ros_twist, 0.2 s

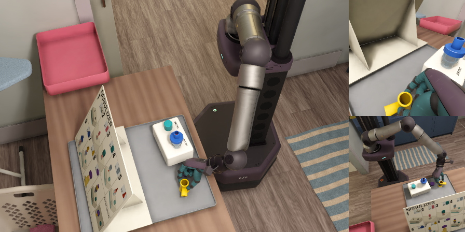R 380 560 54, 41 31 -86, 61 -79 0, 13, tips 15 27 124, 16 67 125, 6 44 69, -9 40 61, -21 40 55. Base. Camera 488 1184 1345, -7 -58 -81, -99 13 -1

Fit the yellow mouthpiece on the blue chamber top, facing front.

twist: {linear: {x: 0.000, y: 0.000, z: 0.000}, angular: {x: 0.00, y: 0.00, z: 0.00}}
gripper: {position: 0.000}
thumb: {thumb_x: 0.000, thumb_y: 0.000, thumb_z: 0.000}
index: {index_x: 0.000, index_y: 0.000, index_z: 0.000}
middle: {middle_x: 0.000, middle_y: 0.000, middle_z: -0.008}
ring: {ring_x: -0.005, ring_y: 0.000, ring_z: -0.008}
little: {little_x: -0.003, little_y: 0.001, little_z: -0.005}
cmd_vel: {linear: {x: 0.000, y: 0.000}, angular: {z: 0.00}}
